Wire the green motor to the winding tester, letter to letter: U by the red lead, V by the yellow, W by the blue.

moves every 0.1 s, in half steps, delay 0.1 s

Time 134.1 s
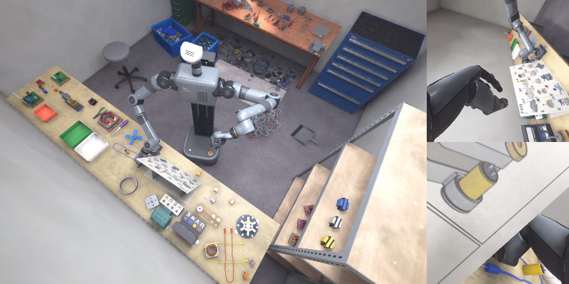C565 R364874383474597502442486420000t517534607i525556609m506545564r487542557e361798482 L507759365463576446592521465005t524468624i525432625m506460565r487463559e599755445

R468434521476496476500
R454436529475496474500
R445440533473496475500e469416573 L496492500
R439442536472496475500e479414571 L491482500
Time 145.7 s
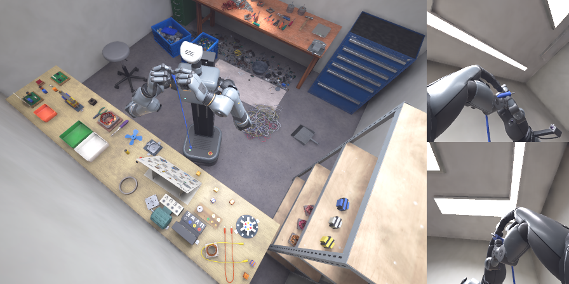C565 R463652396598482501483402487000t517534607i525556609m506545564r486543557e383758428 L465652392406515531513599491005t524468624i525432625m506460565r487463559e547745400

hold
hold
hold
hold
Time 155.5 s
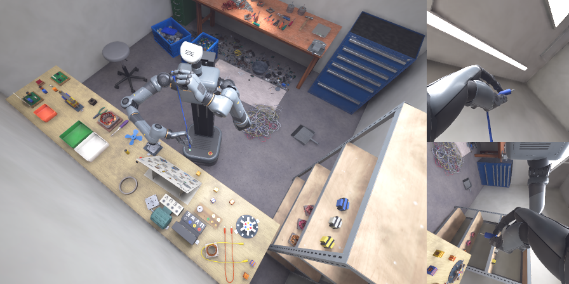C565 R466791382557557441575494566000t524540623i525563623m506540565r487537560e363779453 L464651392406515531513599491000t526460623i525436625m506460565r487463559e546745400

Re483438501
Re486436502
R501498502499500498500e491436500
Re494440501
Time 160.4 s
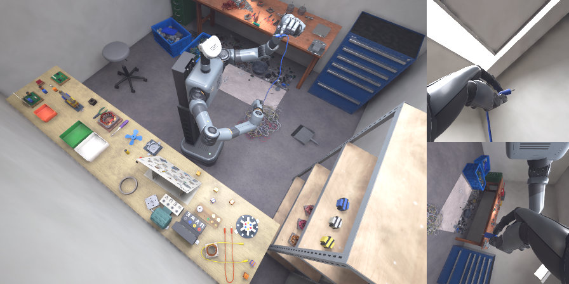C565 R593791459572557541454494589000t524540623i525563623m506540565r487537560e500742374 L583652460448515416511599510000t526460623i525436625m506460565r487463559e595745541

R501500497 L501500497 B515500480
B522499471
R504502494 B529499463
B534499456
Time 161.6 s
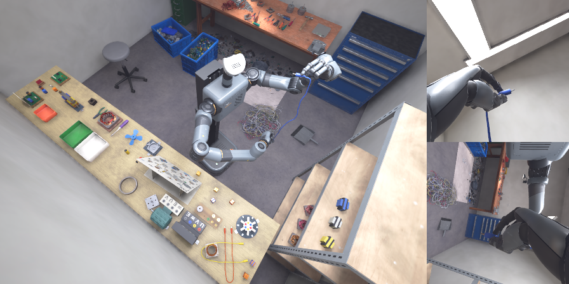C565 R604791383582557505498494600000t524540623i525563623m506540565r487537560e480742347 L596652388416515448515599504000t526460623i525436625m506460565r487463559e643745449

B564495421
B564495422
B563495421
B561495423
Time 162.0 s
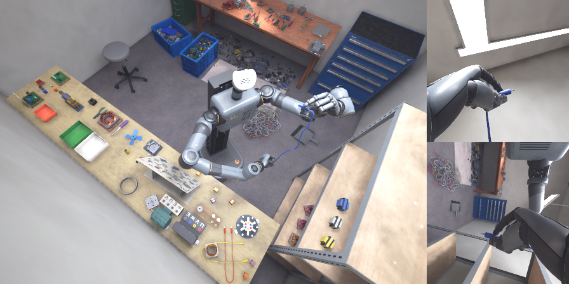C565 R595791341581557485523494597000t524540623i525563623m506540565r487537560e467742337 L588652348406515470515599500000t526460623i525436625m506460565r487463559e650745396

B560495426
B556496431
B552496436
B548496441
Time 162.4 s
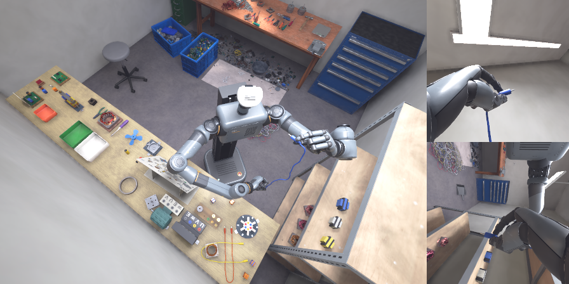C565 R578791306575557467544494589000t524540623i525563623m506540565r487537560e452742332 L572652314401515492515599497000t526460623i525436625m506460565r487463559e644745349

B544497447
B539497454
L501498506 B533498461
B526498469
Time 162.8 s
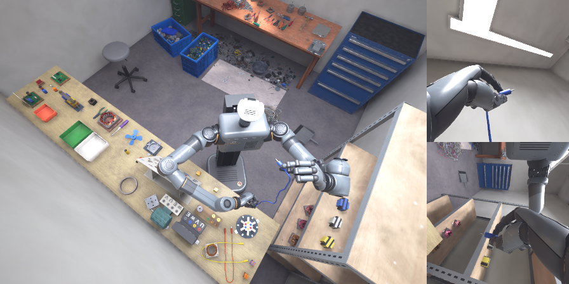C565 R560791284569557455559494581000t524540623i525563623m506540565r487537560e442742330 L557652293402515509514599495000t526460623i525436625m506460565r487463559e634745317

R502498505 B520499478
B513499485
L506496508 B506499493
R504498505
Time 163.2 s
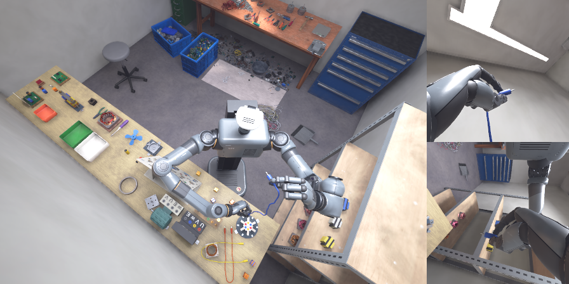C565 R553791275566557451563494577000t524540623i525563623m506540565r487537560e439742329 L550652285402515515514599494000t526460623i525436625m506460565r487463559e630745307

hold
hold
hold
hold
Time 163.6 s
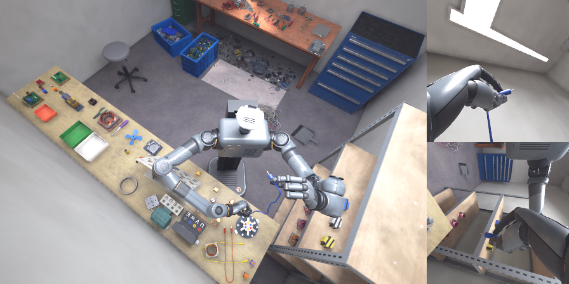C565 R554791276566557450563494577000t524540623i525563623m506540565r487537560e439742329 L550651286402515515514599493000t526460623i525436625m506460565r487463559e630745307

hold
hold
R501498502
L501500502
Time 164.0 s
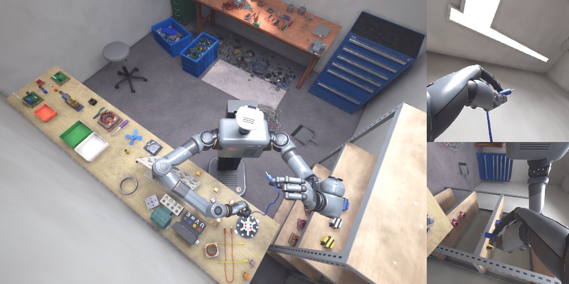C565 R553791276566557450564494577000t524540623i525563623m506540565r487537560e439742329 L550651285402515515514599493000t526460623i525436625m506460565r487463559e630745307

B500500500
hold
hold
R484496503500502500500 L494514496494500496500
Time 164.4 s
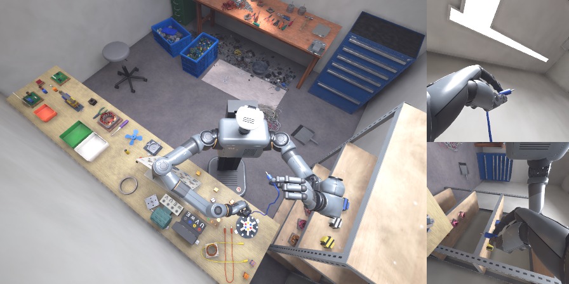C565 R553791276566557450564494577000t524540623i525563623m506540565r487537560e439742329 L550652285402515515514599493000t526460623i525436625m506460565r487463559e630745306

R466490507500506500500 L488532492486500493500
R446484511501510502500 L479548487480500489500
R432480515501512502500 L472562482474500485500
R421478515501512502500 L468572477468498483500
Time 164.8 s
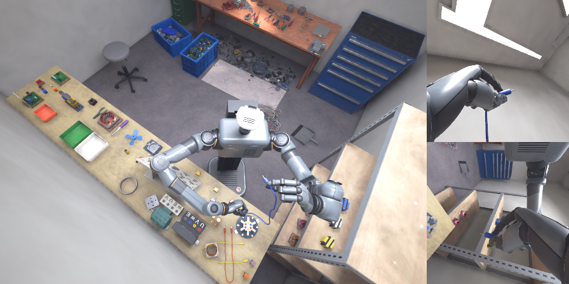C565 R544788277562557447568494573000t524540623i525563623m506540565r487537560e432740339 L547660283403523513520596482000t526459623i525436625m506460565r487463559e626749305

R415478516501512502500 L470576476465498481500e482508493
R415478516501514502500 L470578476465500481500e488506497
R418476517501514502500 L471578478468500482500
R418476517501514502500 L470578476468498482500
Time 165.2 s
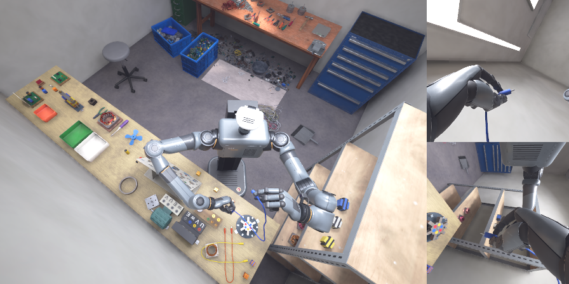C565 R525783281556558441575495566000t524540623i525563623m506540565r487537560e425737359 L540678277407538504533585459000t526459623i525436625m506460565r487463559e622751303

R417478515501514502500 L468580477465498481500
R414478514501514502500 L468580477465500481500
R415478512501514502500 L466580478467500480500e493504499
R415480510501514502500 L462584478468498482500
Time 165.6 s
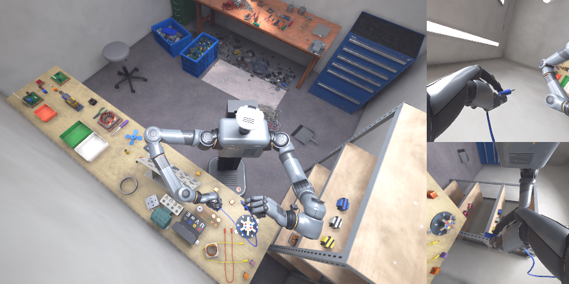C565 R506778284548559435582496557000t524540623i525563623m506540565r487537560e424736377 L533696271414550492544566439000t526459623i525436625m506460565r487463559e619753302

R414484508499514503500 L456588476466498482500
R412488504499516503500 L448588477468500482500
R411490502501516502500e508504547 L442588478470498483500
R410492499501516502500e506506539 L434588479474498485500
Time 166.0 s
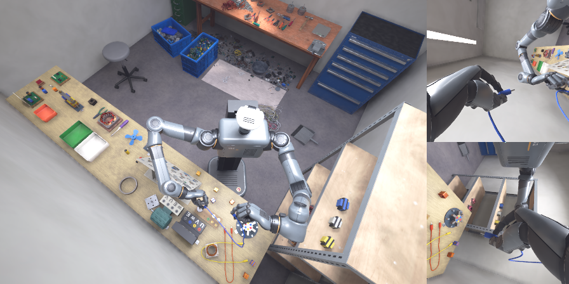C565 R487775285540559430588497547000t524540623i525563623m506540565r487537560e426736390 L523715266421557478552543426000t526459623i525436625m506460565r487463559e615757301

R412496495501516502500e506504528 L430584481476500486500
R413500493501516502500 L429578483479500487500
R414502490501516502500 L427576484481498491500
R415504487501516502500 L422574487483498492500e464510498
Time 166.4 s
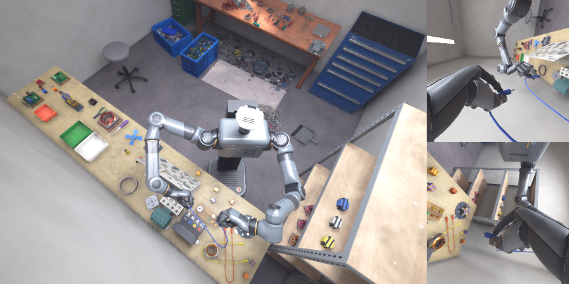C565 R467774284530560426593498536000t524540623i525563623m506540565r487537560e427736394 L507734261427560467556524421000t526459623i525436625m506460565r487463559e608761301

R414506484501516502500 L419574486485498491500
R412506485501518502500 L419572486486498493500
R414508484499518503500 L419572486486500493500
R417514485500516504500 L419572486486500493500
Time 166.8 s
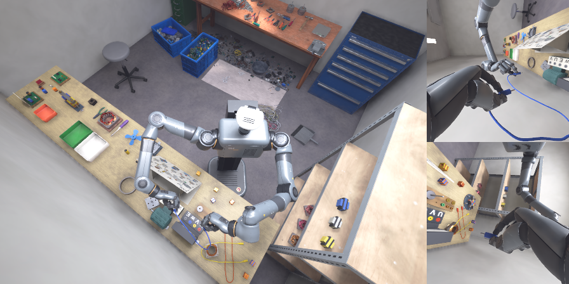C565 R447775280520560423597499524000t524540623i525563623m506540565r487537560e427736394 L489750257431560460557512419000t526459623i525436625m506460565r487463559e597762301

R423524484502512504500 L420572488486498493500
R431544483501510502500 L420576488486498493500
R446564482 L422576487486498493500
R467576486498500501500 L430582490489500494500e439504521
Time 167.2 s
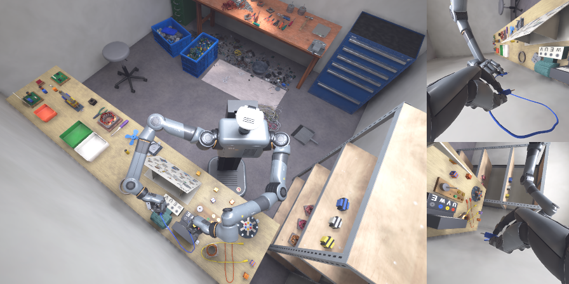C565 R431783276512561422599500516000t524540623i525563623m506540565r487537560e425736388 L472767254435560454558500418000t526459623i525436625m506460565r487463559e582763303

R487584490498494501500 L442590493491500495500e448512521
R503586492500490500500 L458598499493500499500e465520516
R510588493501490502500 L470604502496500500500e479518512
R513588499501488502500 L482606504e487510506
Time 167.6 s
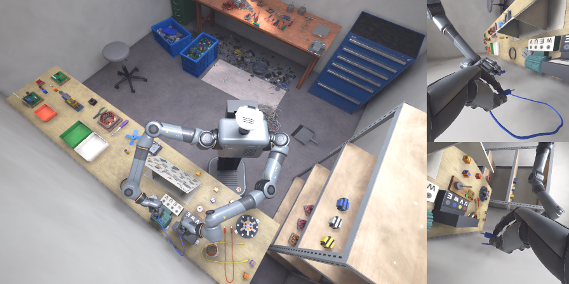C565 R428802274517560422598500521000t524540623i525563623m506540565r487537560e423738379 L460788253436559450557493418000t526459623i525436625m506460565r487463559e573766307

R517588508500484500500 L490610507500502500500e488512508
R522580521500480500500 L498606514e495516502
R526570530500476500500 L503598521500502500500e503520501
R519542522500484500500 L505562515e503514501
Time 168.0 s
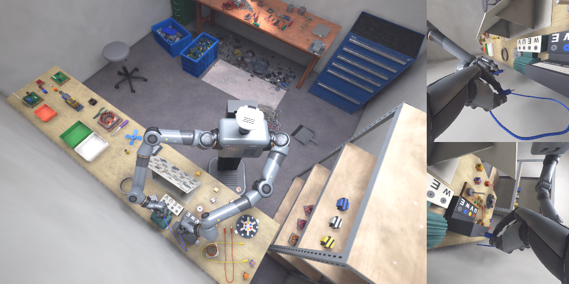C565 R433821277527561425594500535000t524540623i525563623m506540565r487537560e423742370 L457812255436558451556492418000t526459623i525436625m506460565r487463559e572770308

hold
hold
R501498502
hold
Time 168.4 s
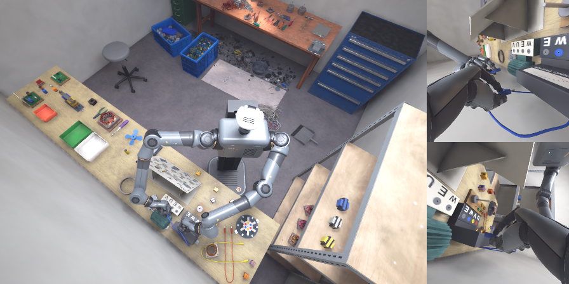C565 R434824279531560426592501539000t524540623i525563623m506540565r487537560e422742369 L458817256435558451556493418000t526459623i525436625m506460565r487463559e572770308

hold
R506510508501494502500 L509514509500502500500
R513524518501488502500 L518532520e529510487
R519538527500484500500 L526550530502504499500e541514488
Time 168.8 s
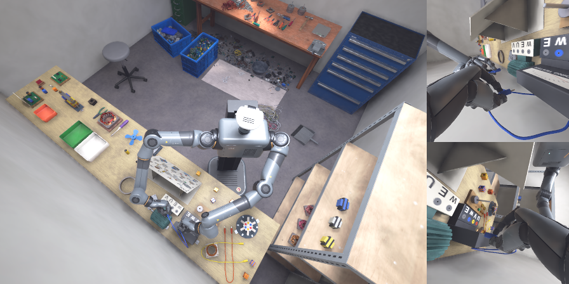C565 R435826280532561428591501542000t524540623i525563623m506540565r487537560e422743368 L459819258435558451555492417000t526459623i525436625m506460565r487463559e576771307

R523548531500480500500 L531562539502506499500
R520562530500478500500 L533572544500506500500
R515570524500480500500 L532578543500504500500
R511570515500482500500 L523578531500504500500
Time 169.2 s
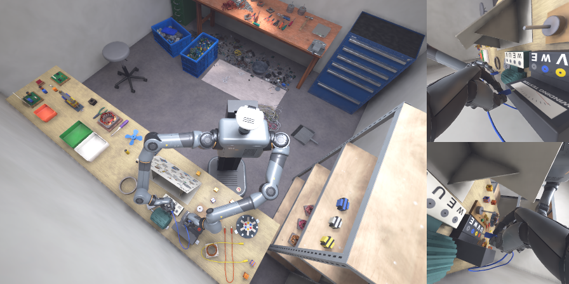C565 R440838287543561433584501555000t524540623i525563623m506540565r487537560e422748362 L465833266433559454552492415000t526459623i525436625m506460565r487463559e585779306

R506560508500486500500 L512572517e499538513
R502546505501492502500 L507558510
R502532504501496502500 L505540506
R503516501 L502518505500502500500
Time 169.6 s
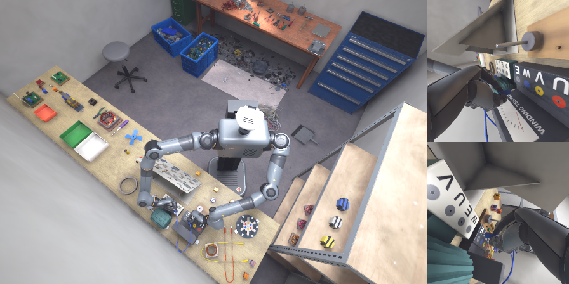C565 R441850289549561437578501562000t524540623i525563623m506540565r487537560e423754356 L468848270433558455551492414000t526459623i525436625m506460565r487463559e585786309

R503504501500498500500
hold
hold
L499500498
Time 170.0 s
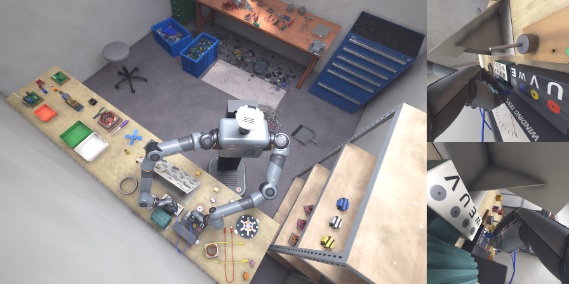C565 R441851289550561438578501563000t524540623i525563623m506540565r487537560e423755355 L468849271432558455550493414000t526459623i525436625m506460565r487463559e585787309

R500500500 L499502498
R499504503 L500504500502500499500
R499506503498500501500 L501508502
R499508503 L500510500
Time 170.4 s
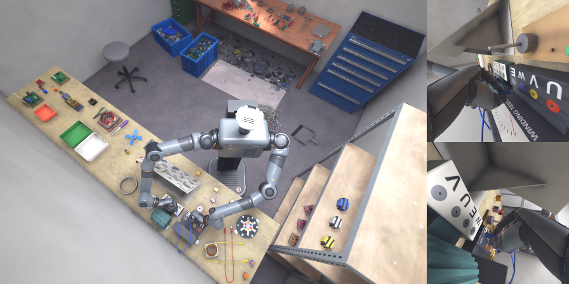C565 R441852289549561438578501563000t524540623i525563623m506540565r487537560e423755355 L468850270433559456550493414000t526459623i525436625m506460565r487463559e584788309

R499508503499500503500 L500510500
R498508501 L498510501502500499500
R499508503498500501500 L500510500
R501510502 L500510500
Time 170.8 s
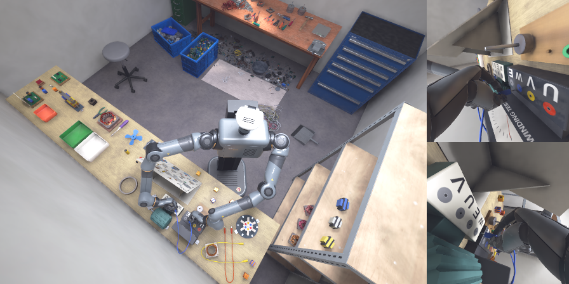C565 R441853289549561437578503563000t524540623i525563623m506540565r487537560e423756355 L468852270433560456550494414000t526459623i525436625m506460565r487463559e582789311

R501508502 L500510500
R500504500 L500506500
R500504500 L500506500
R500506500 L500508500
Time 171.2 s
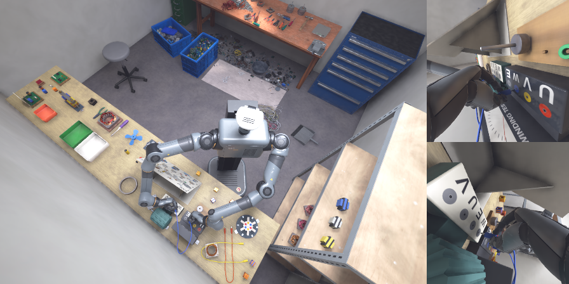C565 R441855289549561437578503563000t524540623i525563623m506540565r487537560e423757354 L467854270433560456550494414000t526459623i525436625m506460565r487463559e581790311

R500508500 L500508500
R500510500 L500508500
R500510500 L500510500
R501510502 L501510502
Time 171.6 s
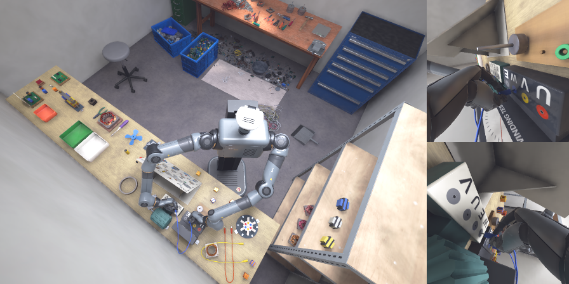C565 R441857289549560437578503563000t524540623i525563623m506540565r487537560e424758353 L467856270433560456551494414000t525459623i525436625m506460565r487463559e580791312

R500500500 L500498500
R499498498 L501498497
hold
hold
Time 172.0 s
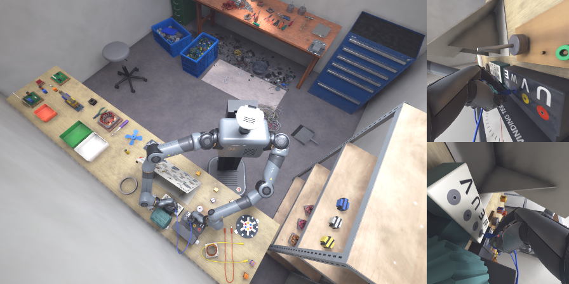C565 R440857289549561437578503563000t524540623i525563623m506540565r487537560e424758353 L467856270433560456550494414000t525459623i525436625m506460565r487463559e581791312

hold
L500500500
hold
R501502502
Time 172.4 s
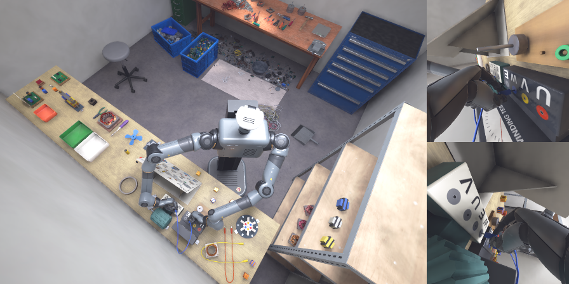C565 R441857289548561437578503563000t524540623i525563623m506540565r487537560e424758353 L467856270433560456551494414000t525459623i525436625m506460565r487463559e581791312

R501506502
R501508502
R500500500
hold
